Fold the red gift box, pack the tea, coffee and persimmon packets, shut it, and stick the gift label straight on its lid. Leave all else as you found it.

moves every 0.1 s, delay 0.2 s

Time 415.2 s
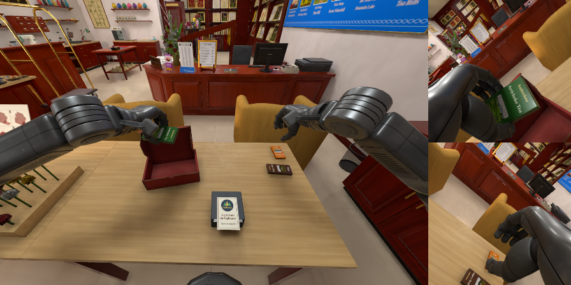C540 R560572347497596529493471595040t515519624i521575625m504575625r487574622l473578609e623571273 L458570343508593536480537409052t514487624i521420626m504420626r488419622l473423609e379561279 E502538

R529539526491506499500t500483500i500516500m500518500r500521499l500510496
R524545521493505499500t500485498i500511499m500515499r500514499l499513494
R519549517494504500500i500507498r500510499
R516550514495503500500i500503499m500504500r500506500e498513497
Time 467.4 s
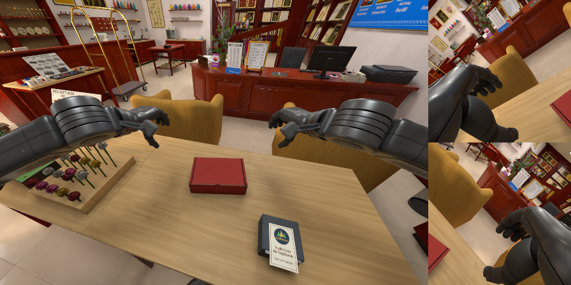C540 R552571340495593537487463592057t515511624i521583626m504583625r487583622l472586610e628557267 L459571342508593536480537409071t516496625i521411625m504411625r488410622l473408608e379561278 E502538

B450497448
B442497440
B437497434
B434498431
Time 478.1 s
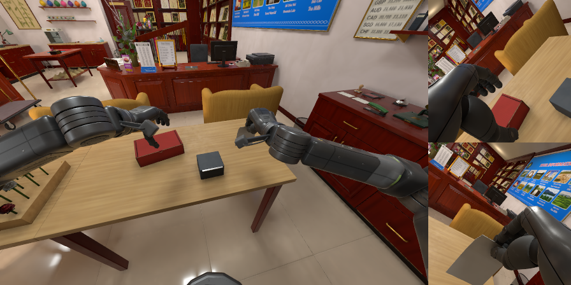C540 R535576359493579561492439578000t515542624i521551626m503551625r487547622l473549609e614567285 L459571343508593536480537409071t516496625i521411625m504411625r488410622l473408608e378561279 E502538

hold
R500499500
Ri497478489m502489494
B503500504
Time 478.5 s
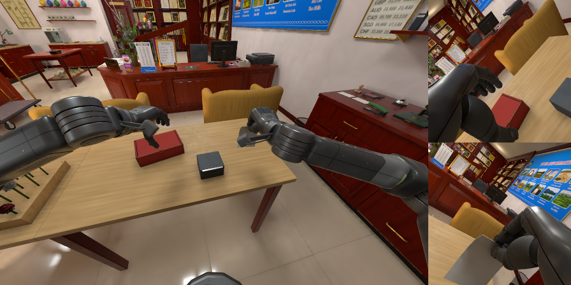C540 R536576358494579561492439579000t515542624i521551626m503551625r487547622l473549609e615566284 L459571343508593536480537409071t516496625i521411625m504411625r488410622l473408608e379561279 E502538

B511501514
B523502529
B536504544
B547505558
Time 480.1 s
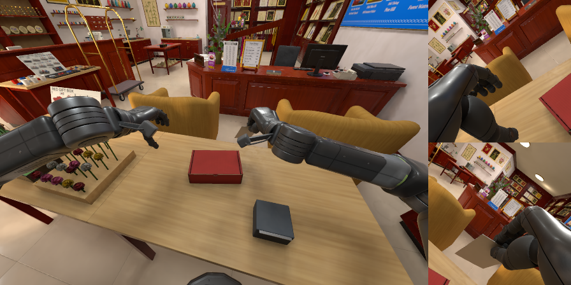C540 R536576357494579561492439579000t516542624i521550626m504551625r487547622l473549609e616566282 L459571341509593536480537409071t516496625i521411625m504411625r488410622l473408608e379561277 E502538

hold
hold
hold
hold
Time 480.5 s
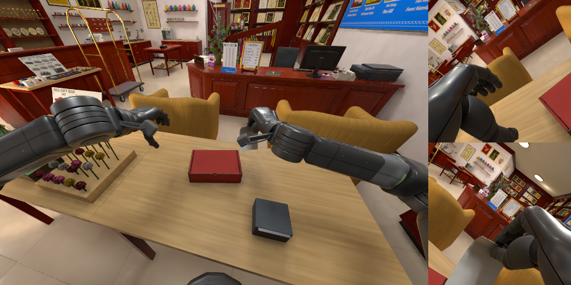C540 R536576359494579561492439579000t515541624i521550625m504551625r487547622l473549609e615566284 L459570343508593536480537409071t516496625i521411625m504411625r488410622l473408608e378561279 E502538

hold
R483510506503503501500 L500505506498508502500i500501500m500501500r500501500l500501500
R466522516505505501500 L499511515497515504500t499494500i500507500m500507500r500506500l500506501
R453532522506507501500e450527534 L498516522495520505500t499489500i500512500m500512500r500512500l500512501
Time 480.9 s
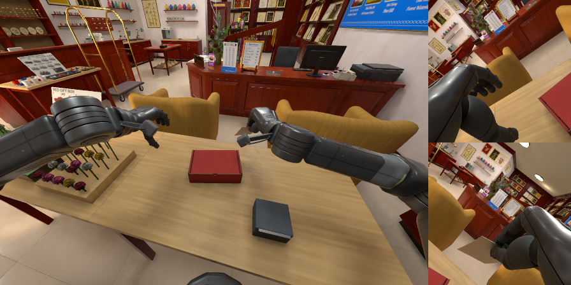C540 R536576359494579561492438578000t515541624i521550625m504551625r487547622l473549609e615566284 L459571343508593536480537409071t516496625i521411625m504411625r488410622l473408608e378561279 E502538

R452531523507507501500e447524530 L497517523495521505500t500489500i500512500m500512500r500512500l500514500
R454531521507507501500 L499516522495521504500t500490500i500512500m500512500r500512500l500512500
R459534520507506501500 L500515520496520504500t500490500i500505500m500505500r500505500l500504500
R471541518507505501500 L501514519496520505500t500491500i500505500m500505500r500505500l500504500
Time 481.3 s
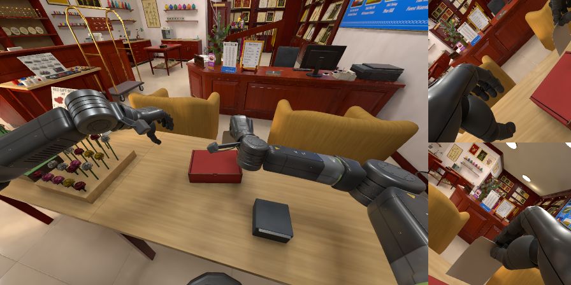C540 R519587367498574568500432574000t515541624i521550625m504551625r487547622l473549609e599575295 L458577350510596527454529416048t515486625i521423625m504423625r488422622l473422609e378563278 E502538

R483545515507503501500e474526501 L501515519496520505500t500499500m500502500r500504500
R495532509t505533483 L501515520496520505500t501493498i499508499m500505499
R500513503 L501515520496520505500t500498500i500501500m500501500
L501515520496521505500t500491498i500503499m500502499
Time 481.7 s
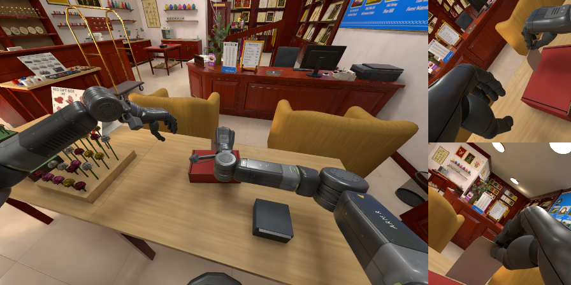C540 R508603375502567574505426567000t515541624i521550625m504551625r487547622l473549609e583586299 L459584358511598518431520430035t515478625i521429625m504429625r488429622l473427609e382565282 E502538

L501515519496521505500t500501500i500497500m500499500
L500515520496520506500t500502500
L500515520496520506500
L502517521496520506500
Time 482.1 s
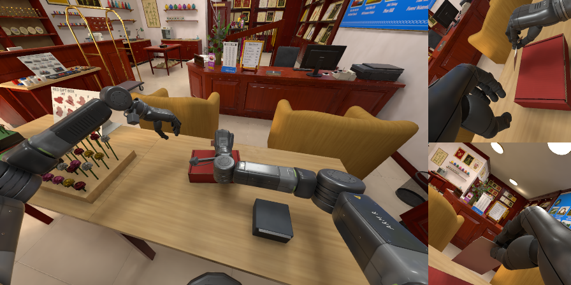C540 R508605375502567574505426567000t515541624i521550625m504551625r487547622l473549609e582587299 L458590366508599509413511452027t515473623i521432625m504431625r488430622l473428609e389567290 E502538

L505521520496520505500
L514532517497517505500
L522543513498512504500
L529551508499507502500e531516512
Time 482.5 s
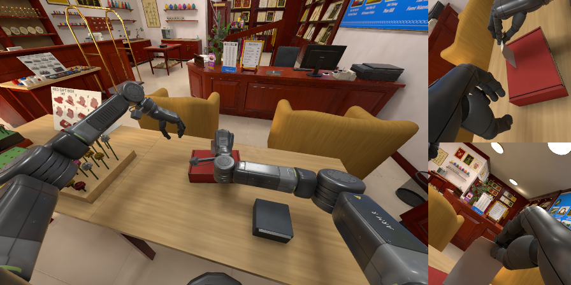C540 R508605375502567574505426567000t515541624i521550625m504551625r487547622l473549609e582587299 L459598374503600502403503476031t515476624i521430625m504430625r488430622l473428609e403567300 E502538

L530548504
R500498499 L520531501
L509512499
hold
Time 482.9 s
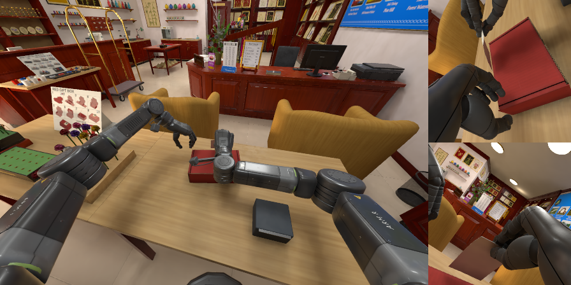C540 R508605375502567574505426567000t515541624i521550625m504551625r487547622l473549609e582587298 L470617377500600500401500485031t515476624i521430625m504430625r488430622l473428609e415572306 E502538

hold
hold
hold
R501503500500501499500
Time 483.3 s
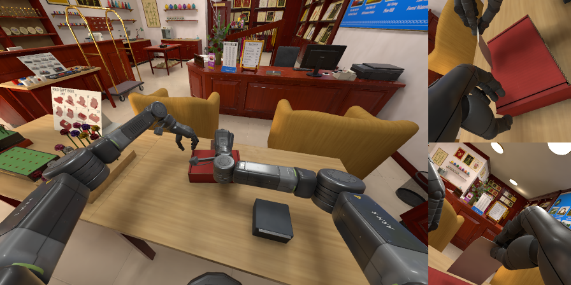C540 R508604375502567574505426567000t515541624i521550625m504551625r487547622l473549609e582587299 L471618377500600500401500485031t515476624i521430625m504430625r488430622l473428609e417574306 E502538

R501506500500502499500
R500509500500503498500
R500508499
R500508491500501499500
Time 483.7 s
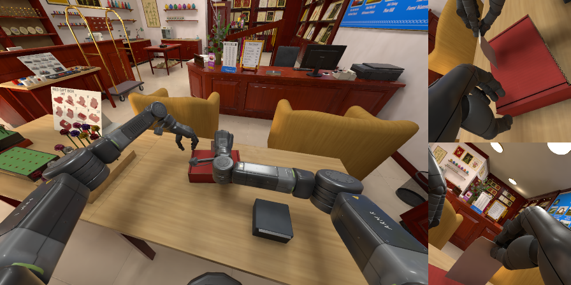C540 R508606376504567574505426567000t515541624i521550625m504551625r487547622l473549609e581588299 L470618377500600500401500485031t515476624i521430625m504430625r488430622l473428609e417574306 E502538

R501508483
R500509478
R500510479e502507496
R500513480501501500500e501507496
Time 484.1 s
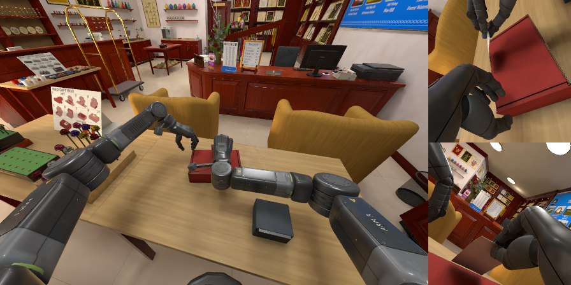C540 R508610372506567574505426567000t515541624i521550625m504551625r487547622l473549609e580590298 L470618377500600500401500485031t515476624i521430625m504430625r488430622l473428609e417574306 E502538

R501514482502501499500 L504499499
R500516483502500500500 L524501497
R500517484502500500500 L546503494
R501518487t506533483m501489493 L560503492
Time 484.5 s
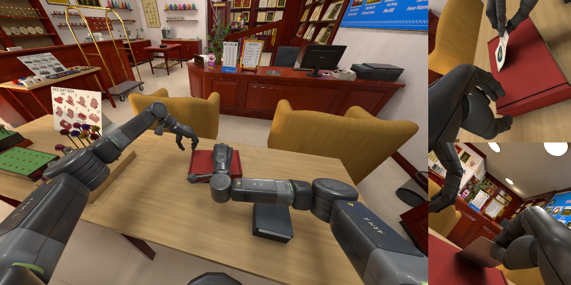C540 R508615364506566575505425566000t515541624i521550625m504551625r487547622l473549609e581594296 L471618377501600500401501485031t515476624i521430625m504430625r488430622l473428609e417574306 E502538

R502518489501500500500 L561503493
R501517491 L558505494e534500508
R500516492m503487493 L551508494
R500510495 L538511496
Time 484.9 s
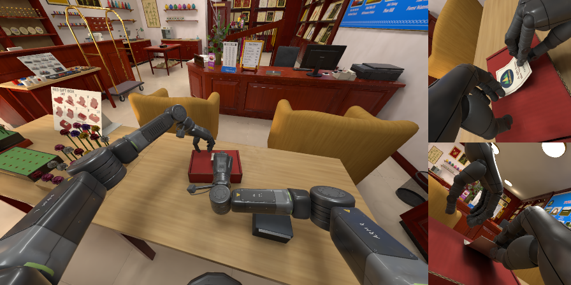C540 R508623360506564576506424564000t516541624i521550625m502550624r487547622l473549609e581599293 L493620375500600500401500485031t515476624i521430625m504430625r488430622l473428609e426576309 E502538

L527514497
Rm504487492 L514513498
L505510499
L500508499
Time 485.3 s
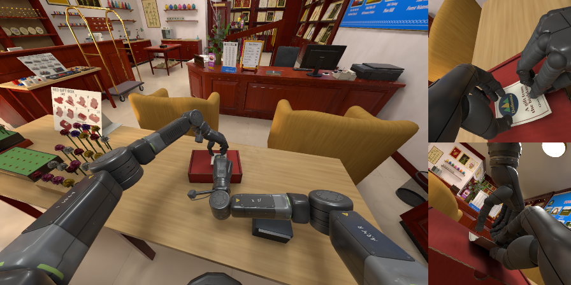C540 R507626358506564576505424564000t516541625i521549625m502550625r487547622l473549609e580601292 L507625374500600500401500485031t515476624i521430625m504430625r488430622l473428609e437577310 E502538

L499508499
L500509499
L500508499
L500506499i500499500
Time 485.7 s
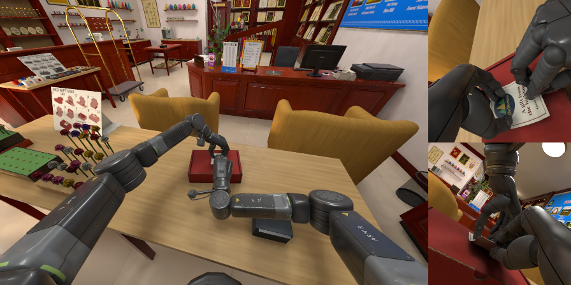C540 R508626358506564576505424564000t516541625i521549625m502550625r487547622l473549609e580601292 L508629374500600500401500485031t515476624i521430625m504430625r488430622l473428609e439579310 E502538

L499505499500500501500t500495499i500501500
Lt500491499i500504500m500501500
Lt500487498i500506499m500502500
Lm500502500
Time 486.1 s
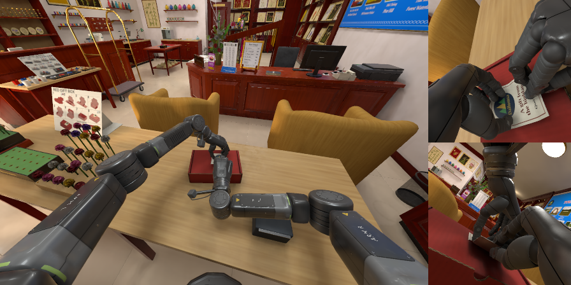C540 R508626359506564576505423564000t516541625i521550625m502550624r487547622l473549609e580601292 L508630374500600500401500485031t516475624i521430625m504430624r488430622l473428609e440579310 E502538

Lt500496499
Lt500503500i500502500
R499498499 Lt500506502i500499501m500499501
Rt504533483m503488493 Lt500507502
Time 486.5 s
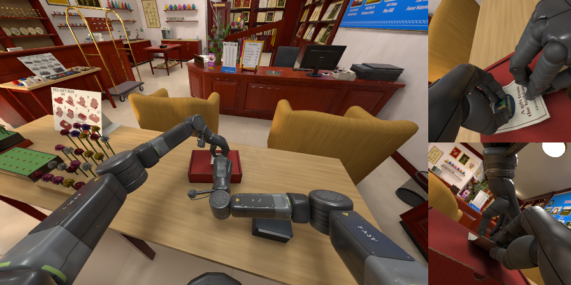C540 R507626359506564576505424564000t516541625i521550625m502550624r487547622l473549609e580601292 L508630374501600501401501485016t516464622i521434624m504432624r488430622l473428609e440580310 E502538

Lt500506502i500498501
R499499499 Lt499507501
Rm502489494 Li500497500
hold
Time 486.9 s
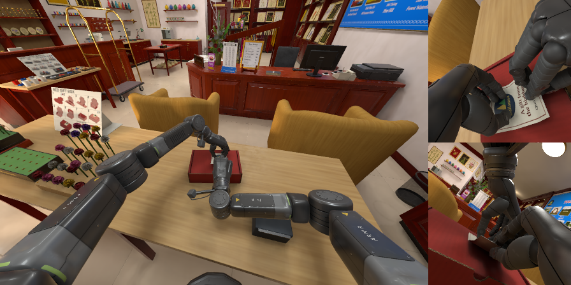C540 R507626359506564576506424564000t516541625i521550625m503550625r487547622l473549609e580601292 L508630374501600501401501485020t516468623i521434625m504432624r488430622l473428609e440580310 E502538

Rt502518493i499489495m500495497 Lt500505501m500499501
Rt499500500i500501500m498500500 Li500498501
Rt500499500m499501500r500501500l500501500
Rt500498500i499501500m500501500r500502500l500502500
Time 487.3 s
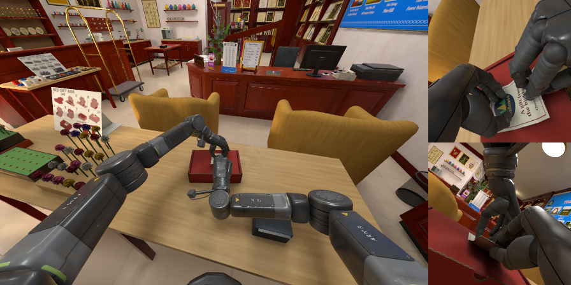C540 R507626359506564576506424564000t516541625i522550626m504551625r487547622l473549609e580601292 L508630374501600501401501485024t515471623i521433624m504432624r488430622l473428609e440580310 E502538

Rt500498499i500502500m500502499r500503500l500503500
Rt501498499i500502500m499503499r500504500l500504500
Rt500492500i500510500m500508500r500512500l500511500
Rt500490500i500510500m500509501r500510500 L498505498
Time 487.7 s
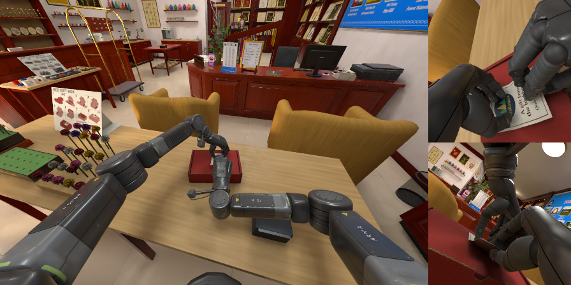C540 R507626359506564576506424564000t515538624i521552626m504553624r487549622l473552609e580601292 L508630374501600501401501485026t515473624i521433625m504432625r488430622l473428609e440579310 E502538

Rt499491500
Ri500503500r500505500l500505500
Rt499497499
hold
